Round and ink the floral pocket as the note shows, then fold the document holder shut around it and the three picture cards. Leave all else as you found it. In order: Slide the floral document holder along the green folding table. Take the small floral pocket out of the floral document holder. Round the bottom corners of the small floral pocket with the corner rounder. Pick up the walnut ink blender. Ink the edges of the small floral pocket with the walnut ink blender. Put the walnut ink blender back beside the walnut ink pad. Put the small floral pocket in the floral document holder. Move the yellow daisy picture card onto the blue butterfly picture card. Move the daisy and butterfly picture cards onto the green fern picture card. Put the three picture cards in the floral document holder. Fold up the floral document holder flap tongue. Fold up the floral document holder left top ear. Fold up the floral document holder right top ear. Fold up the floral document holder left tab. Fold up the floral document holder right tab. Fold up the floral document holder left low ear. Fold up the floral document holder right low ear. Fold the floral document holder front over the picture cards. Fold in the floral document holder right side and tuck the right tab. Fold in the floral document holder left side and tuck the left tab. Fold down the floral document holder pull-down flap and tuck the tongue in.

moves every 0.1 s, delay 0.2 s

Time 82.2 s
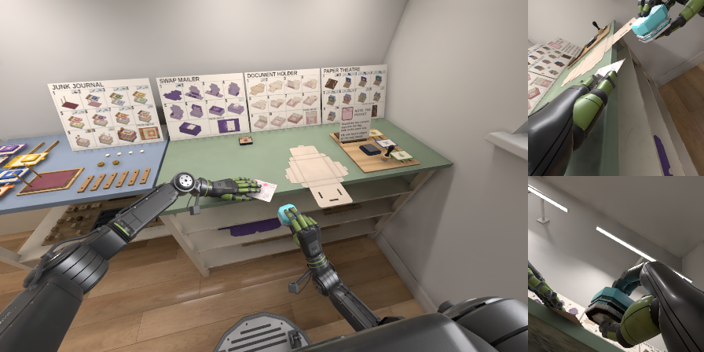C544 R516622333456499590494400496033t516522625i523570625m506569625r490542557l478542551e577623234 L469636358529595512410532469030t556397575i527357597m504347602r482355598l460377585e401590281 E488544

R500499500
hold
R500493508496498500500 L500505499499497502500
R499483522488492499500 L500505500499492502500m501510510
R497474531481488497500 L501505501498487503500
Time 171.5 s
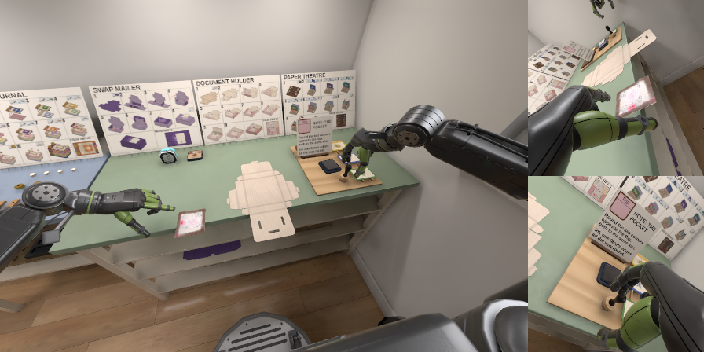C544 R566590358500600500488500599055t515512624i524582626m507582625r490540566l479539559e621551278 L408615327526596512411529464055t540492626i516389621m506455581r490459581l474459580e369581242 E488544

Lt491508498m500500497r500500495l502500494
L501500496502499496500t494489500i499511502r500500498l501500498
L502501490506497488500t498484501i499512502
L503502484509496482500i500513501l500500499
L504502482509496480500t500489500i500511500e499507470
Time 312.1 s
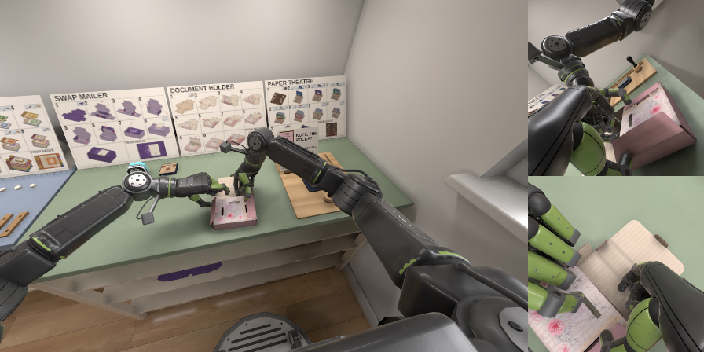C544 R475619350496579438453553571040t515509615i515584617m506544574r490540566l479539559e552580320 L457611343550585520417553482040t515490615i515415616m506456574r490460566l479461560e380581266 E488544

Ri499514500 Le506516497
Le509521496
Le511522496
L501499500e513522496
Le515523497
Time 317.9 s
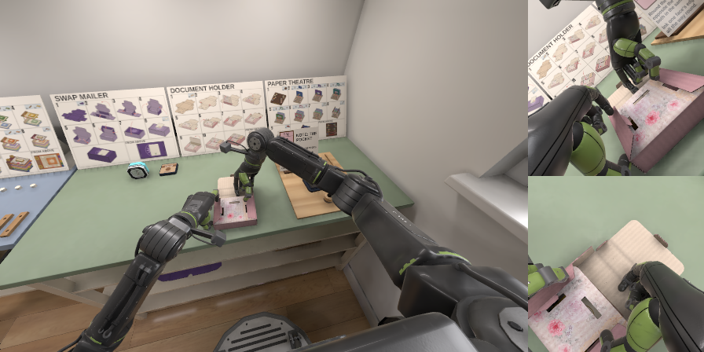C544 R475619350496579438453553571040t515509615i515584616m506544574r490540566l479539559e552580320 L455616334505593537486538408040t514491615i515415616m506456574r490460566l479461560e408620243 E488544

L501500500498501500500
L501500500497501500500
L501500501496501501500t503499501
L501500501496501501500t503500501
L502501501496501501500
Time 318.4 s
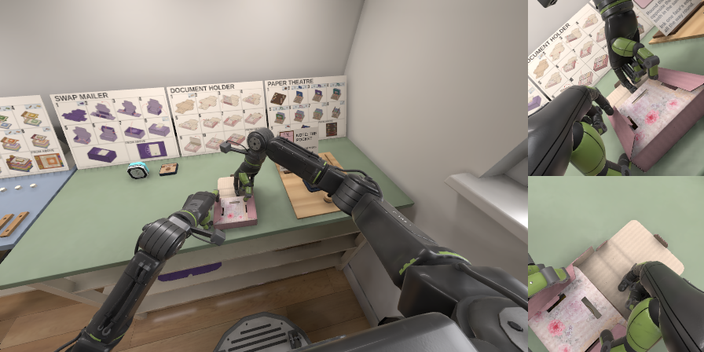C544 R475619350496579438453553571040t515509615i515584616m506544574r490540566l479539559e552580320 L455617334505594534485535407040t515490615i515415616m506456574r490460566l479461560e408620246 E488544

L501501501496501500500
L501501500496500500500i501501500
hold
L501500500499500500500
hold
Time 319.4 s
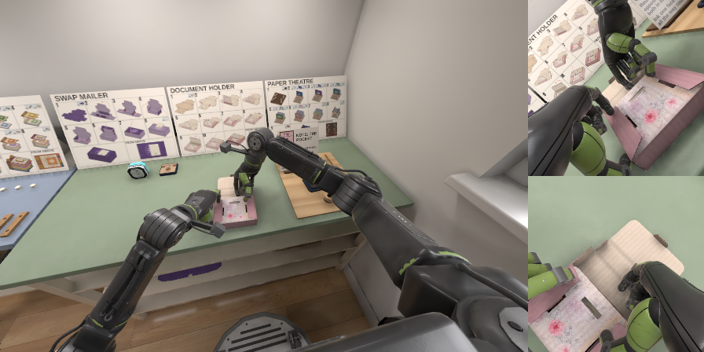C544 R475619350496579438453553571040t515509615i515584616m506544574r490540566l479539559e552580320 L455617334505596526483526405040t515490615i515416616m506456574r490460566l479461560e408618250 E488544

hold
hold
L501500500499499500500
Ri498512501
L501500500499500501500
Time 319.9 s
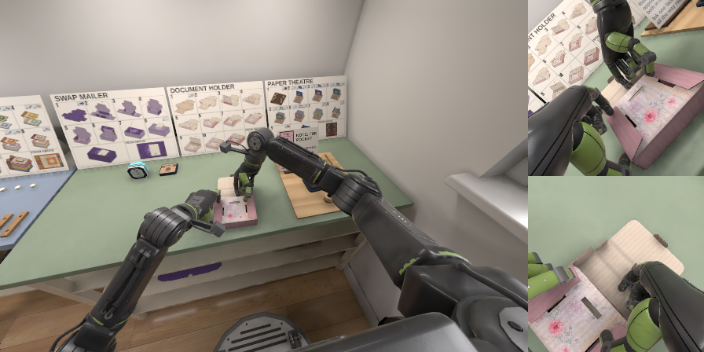C544 R475619350496579438453553571040t515509615i515584616m506544574r490540566l479539559e552580320 L455617334505597525483526405040t515490615i515416616m506456574r490460566l479461560e408618250 E488544

hold
Ri499512500
hold
Li501500500
L501500500499499500500
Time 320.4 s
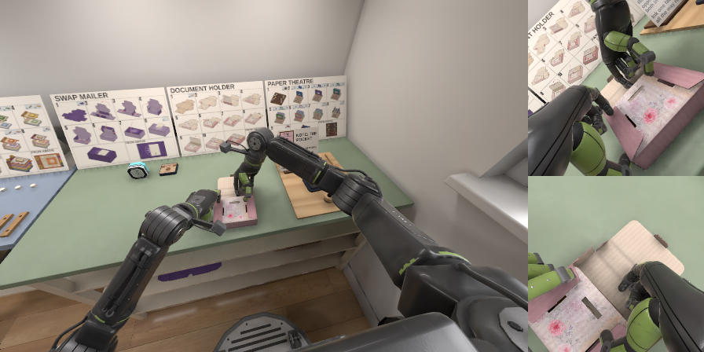C544 R475619350496579438453553571040t515509615i515584616m506544574r490540566l479539559e552580320 L455617335504597524483524405040t515490615i514416616m506456574r490460566l479461560e408618251 E488544

L501500500498499500500
hold
Lt502500500i500500501
Ri500512500
hold
L500499500
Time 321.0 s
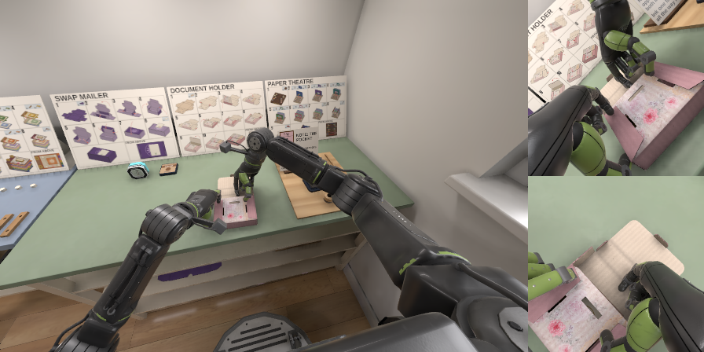C544 R475619350496579438453553571040t515509615i515584616m506544574r490540566l479539559e552580320 L455617335504597523483523404040t515491615i515416616m506456574r490460566l479461560e408618251 E488544

L498492499
L496484501499501500500
L492479512496506501500t501500500
Ri499511501 L489481525492512502500t499500500i500500499
L486487535489518502500
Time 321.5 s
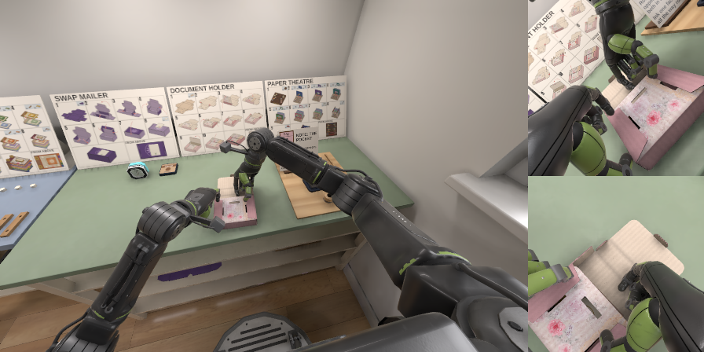C544 R475619350496579438453553571040t515509615i515585616m506544574r490540566l479539559e552580320 L454613335504598522481522404040t517491615i515416617m506456574r490460566l479461560e407615257 E488544

L485493539487521501500
L485495542487522501500t499500500
L487496544488521501500
L493500544489515501500
L500504544491509501500
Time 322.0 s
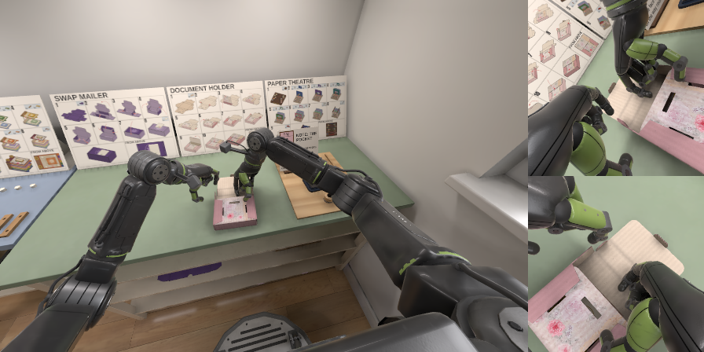C544 R475619350496579438453553571039t515509615i515584616m506544574r490540566l479539559e552580320 L447608354504600498449500414040t515491615i515416616m506456574r490460566l479461560e406597279 E488544

L506510542493503500500
L509516539495499500500
L508524529497497501500
L504528515
Ri498512501 L500522505
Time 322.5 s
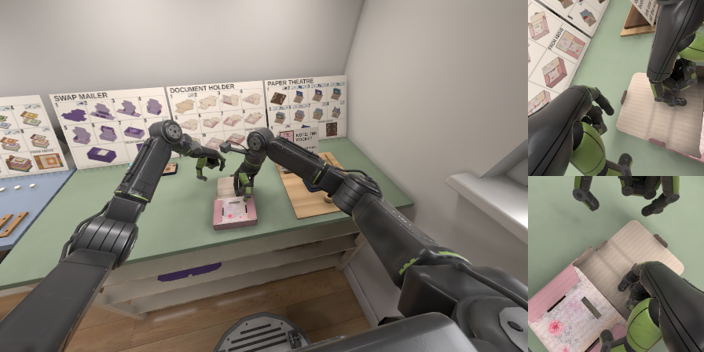C544 R475619349496579438453553571040t515509615i515584616m506544574r490540566l479539559e552580320 L448613376504598482440488421040t515491615i515416616m506456574r490460566l479461560e420579295 E488544

L499510501
L500502499501500500500
L500501499
R501505498
hold
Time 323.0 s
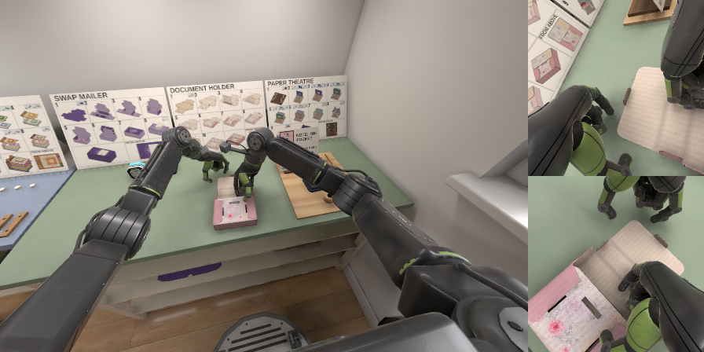C544 R475619349496579438453553571040t515509615i515584617m506544574r490540566l479539559e552580320 L449620378504598482441488420040t515491615i515416616m506456574r490460566l479461560e422580295 E488544

L500503499
Ri499512500 L500509499500499500500
L500509499
hold
Li500499501
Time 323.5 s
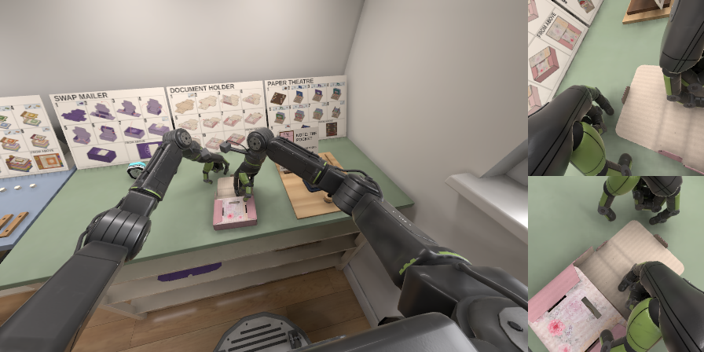C544 R475619349496578438453553570040t515509615i515584617m506544574r490540566l479539559e552580320 L449622378504598483441488420040t515491615i515416616m506456574r490460566l479461560e422581295 E488544

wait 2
L500502496
R501504498 L500502494
L500502492
L501501491i500499501
L501501493
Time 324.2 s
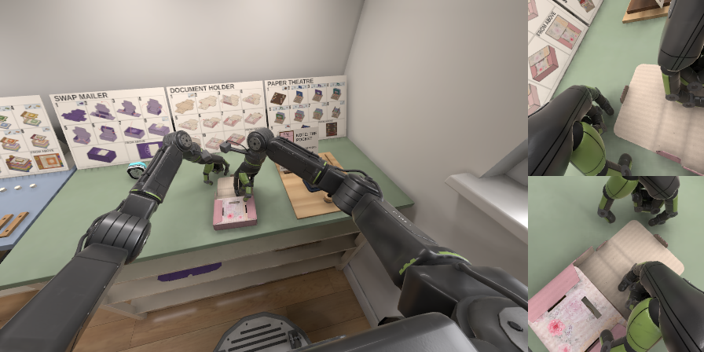C544 R475619349496578438453553570040t515509615i515585616m506544574r490540566l479539559e552580320 L449622377504598483442489420040t515491615i515415616m506456574r490460566l479461560e421583294 E488544

L500502496i500500501
hold
Li500501500
Ri498511500 Li500502500
L500502497
L500501497
hold
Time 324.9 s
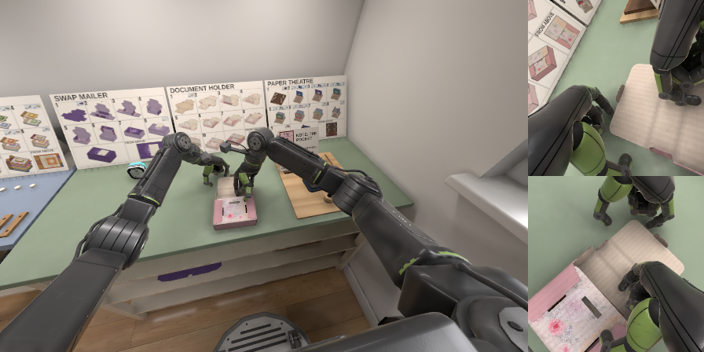C544 R475619349496578438453553570040t515509615i515585616m506544574r490540566l479539559e552580320 L449622376504598483442489420040t515491615i514415616m506456574r490460566l479461560e420585293 E488544

Ri499510501 Li501502500
hold
hold
L500501497
R501503498
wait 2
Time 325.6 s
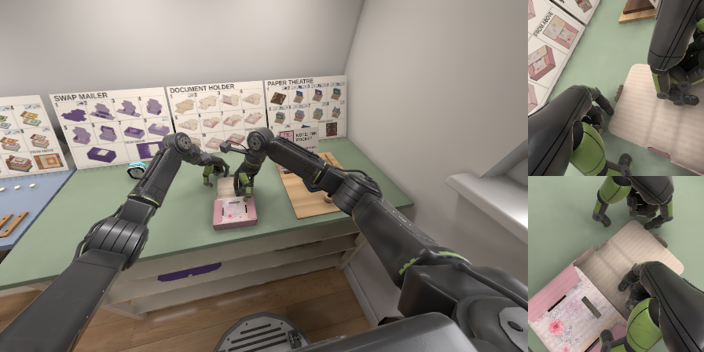C544 R475619349496578438453553570040t515509615i515585617m506544574r490540566l479539559e552580320 L449622375504598483442488420040t515491615i515416616m506456574r490460566l479461560e420585292 E488544

L499497499
L499493501i500501501
L499494507
L499498510
Ri499509500 L499503507i500499499
L500506502
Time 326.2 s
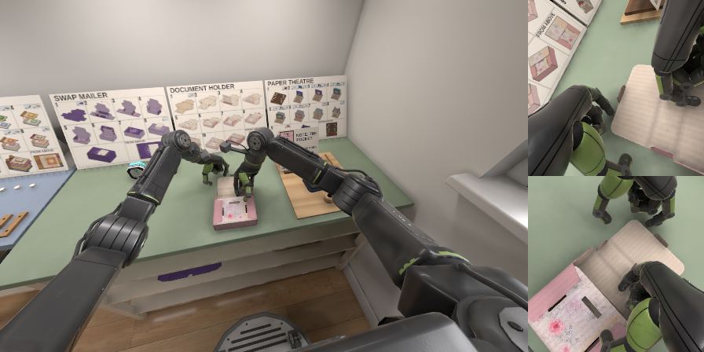C544 R475619349496578438453553570040t515509615i515585617m506544574r490540566l479539559e552580320 L449621377504598482442488420039t515491615i515417617m506456574r490460566l479461560e422582295 E488544

L500504500
hold
hold
R500504499i498508500 L500501496i500498501
R500505499 L501501493
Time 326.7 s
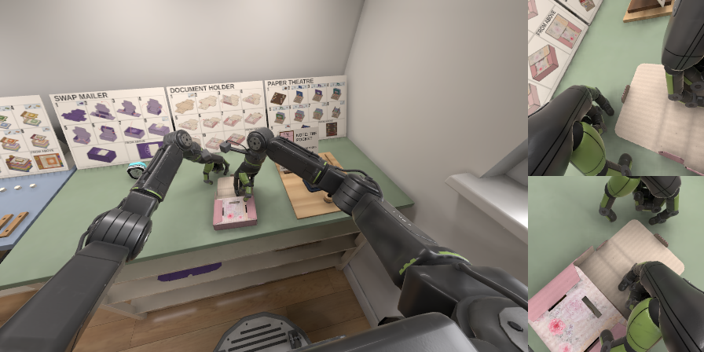C544 R475619349496578438453553570040t515509615i515585616m506544574r490540566l479539559e552580320 L449622379504598483441488420039t515491615i515417616m506456574r490460566l479461560e423581295 E488544

Ri499508500 L501501491i500498501
L501501491
L500501494i500500501
R501504498i499509501
Li500501501
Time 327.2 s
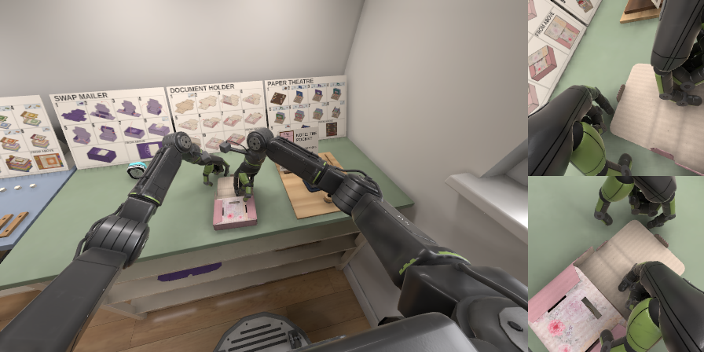C544 R475619349496578438453553570039t515509615i515584616m506544574r490540566l479539559e552580320 L449622376504598483442489420041t515491615i515414616m506456574r490460566l479461560e420585293 E488544

Li500502500
hold
L500502497
L500501497i500502500
L500501497
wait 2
Li501501501
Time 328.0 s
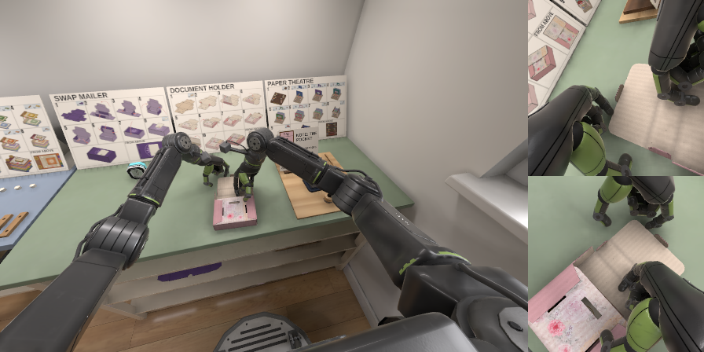C544 R475619349496578438453553570040t515509615i515584616m506544574r490540566l479539559e552580320 L449622375504598483442488420040t515491615i515416616m506456574r490460566l479461560e420585293 E488544

L500501497
hold
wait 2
L500501497i501501500
L500501496
Ri500510501 L500500496
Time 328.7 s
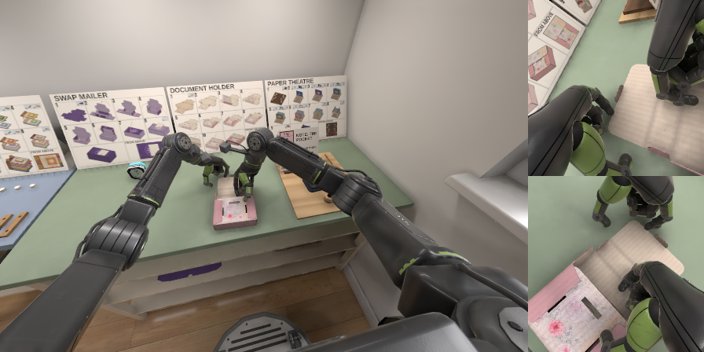C544 R475619349496578438453553570040t515509615i515584616m506544574r490540566l479539559e552580320 L449622375504598483442489420040t515491615i515416617m506456574r490460566l479461560e420585292 E488544

hold
Li501503500
hold
Ri499510501 Li501504500
L500497498
L500493498
L501487498i501505499
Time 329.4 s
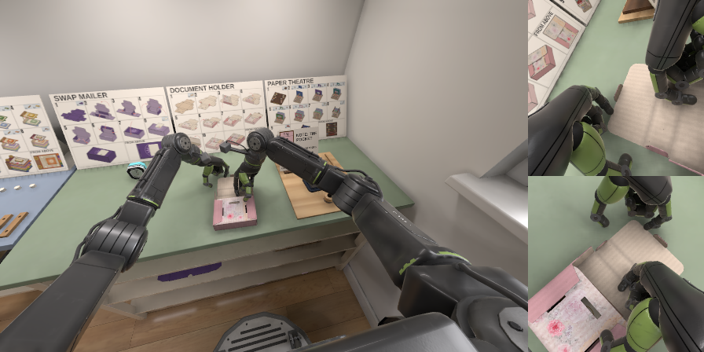C544 R475619349496578438453553570039t515509615i515584616m506544574r490540566l479539559e552580320 L449622374504598483442488420041t515491615i515414617m506456574r490460566l479461560e420586292 E488544

L501484497
Ri498511501 L501483495
L501484494
L501485493
L501486492
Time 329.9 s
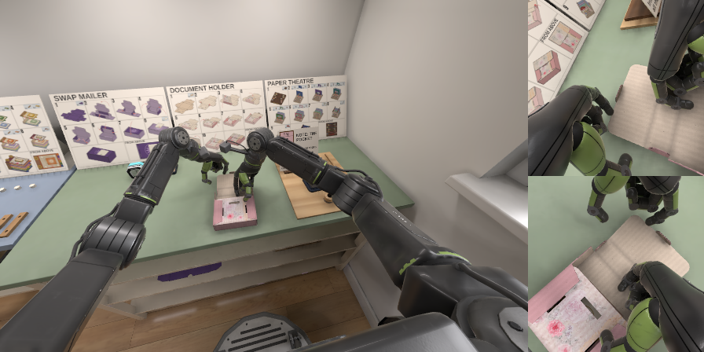C544 R475619349496578438453553570039t515509615i515584617m506544574r490540566l479539559e552580320 L450615373504598483442488420040t515491615i515416616m506456574r490460566l479461560e418584292 E488544

L501486491i501503500
L501486490
L501486490
L501488490
L501492493i500500501
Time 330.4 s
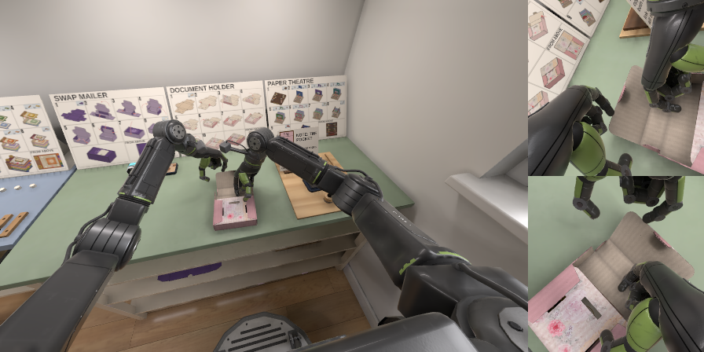C544 R475619349496578438453553570040t515509615i515584617m506544574r490540566l479539559e552580320 L450608369504598482442488420039t515491615i516418616m506456574r490460566l479461560e416585291 E488544

Li499498500
Ri499511500 Li499497500
hold
hold
hold
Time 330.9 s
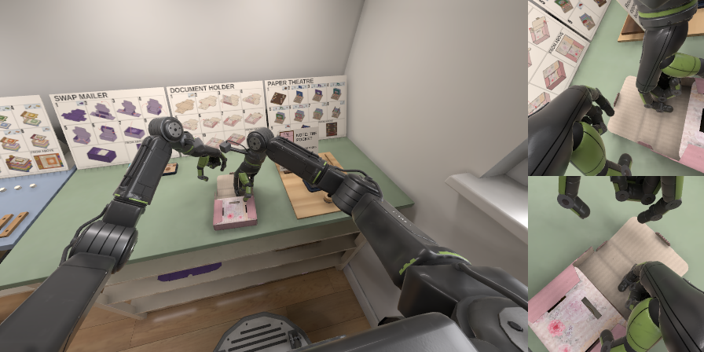C544 R475619349496578438453553570040t515509615i515584617m506544574r490540566l479539559e552580320 L451606367504598482441488420040t515491615i515416616m506456574r490460566l479461560e415585291 E488544

hold
L500498499
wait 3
L498511515
L495522528
L496529525
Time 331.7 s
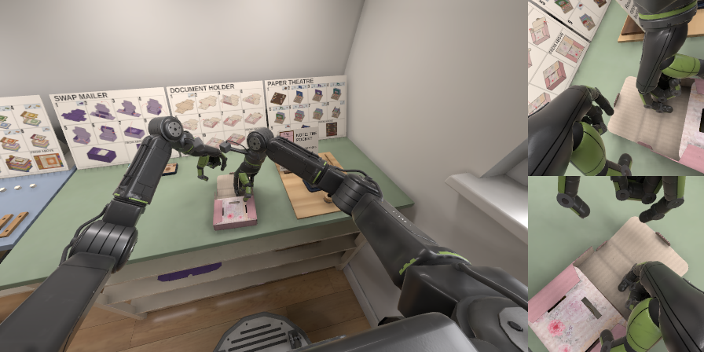C544 R475619349496578438453553570040t515509615i515584616m506544574r490540566l479539559e552580320 L450606368504598482441488420040t515491615i515416616m506456574r490460566l479461560e416584292 E488544

L498529515
L500524503
L501516495
L501507490
Ri499511501 L501499488
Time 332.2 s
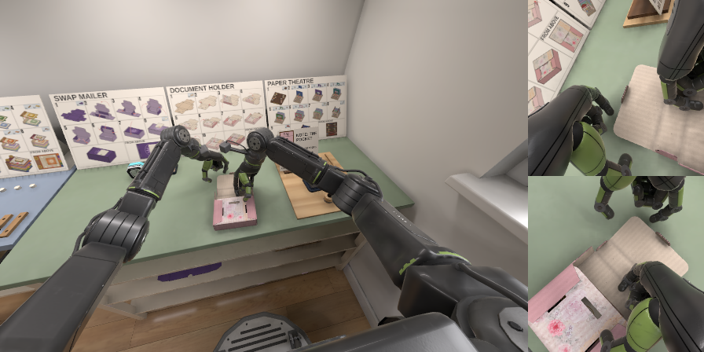C544 R475619349496578438453553570040t515509615i515584616m506544574r490540566l479539559e552580320 L449620376504598482441488420040t515491615i515416616m506456574r490460566l479461560e421583294 E488544

L501490488
L501484490
L502481491
L501481492
L501482491
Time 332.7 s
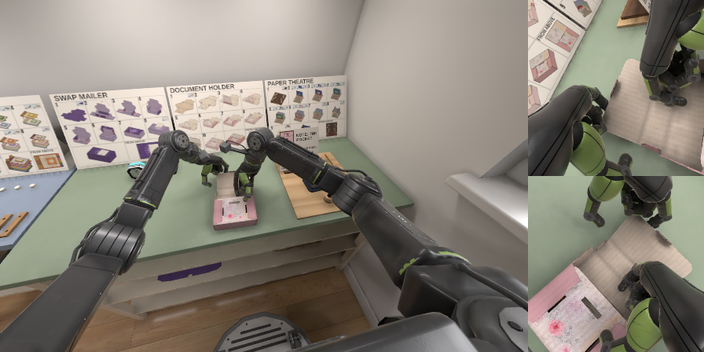C544 R475619349496578438453553570040t515509615i515584616m506544574r490540566l479539559e552580320 L450617371504598483442488420040t515491615i515416616m506456574r490460566l479461560e417587291 E488544

Ri499511500 L501483491
L501490494
Li501501500
L500499499
hold
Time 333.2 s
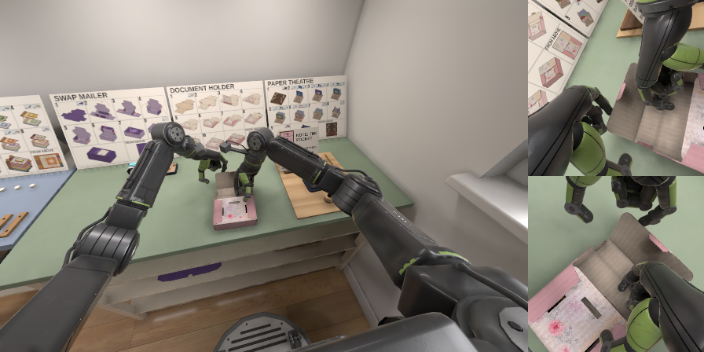C544 R475619349496578438453553570040t515509615i515584616m506544574r490540566l479539559e552580320 L450610367504598482442488420040t515491615i515415616m506456574r490460566l479461560e416587290 E488544

hold
L499503510
R501503498t500498503i499514503 L499507521
R501495498 L503510525
R502485498500499499500t500501499i499511501 L505510522501500502500
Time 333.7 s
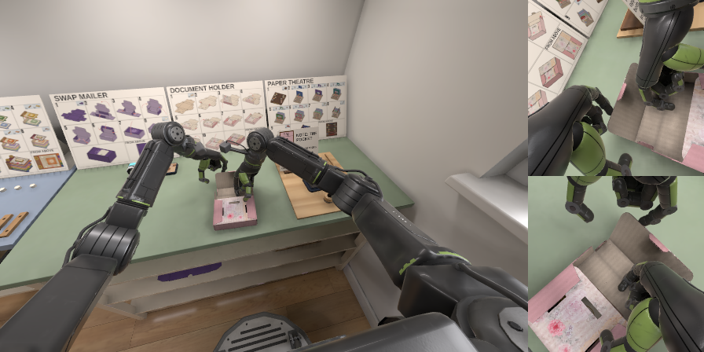C544 R475619349496578438453553570040t515509616i515585616m506544574r490540566l479539559e552580320 L450611371504598482442488420040t515491615i515416616m506456574r490460566l479461560e418584293 E488544

R503478496506497499500i499510499 L504506513
R506474492512495500500i500499499 L504501504502500502500
R508478483518495500500i500491499 L513501500505499506500i499500500
R510484475521497500500i501490499 L524503500507498510500
R512494464523501500500i501492498 L530504501508497512500
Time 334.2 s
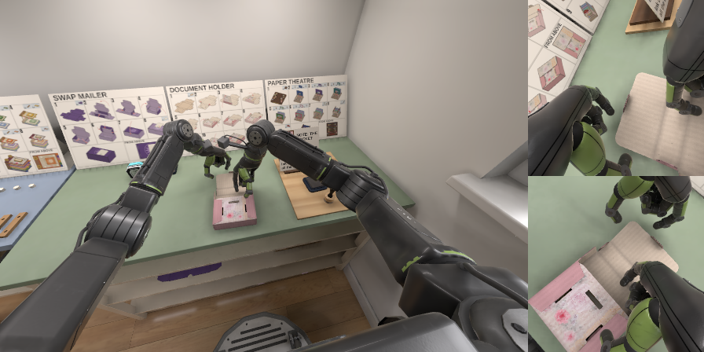C544 R478610347499585448450545574044t515510615i514595618m506544574r490540566l479539559e558577320 L452614378501599484442487420040t515491615i516416616m506456574r490460566l479461560e424580295 E488544

R514501455524503501500 L529504502509497512500
R513505450525503501500 L525509500507498508500
R512506451525503501500e514511491 L519512499504499505500e509504500
R508511461520503501500e506512493 L510508499
R505514473513502501500
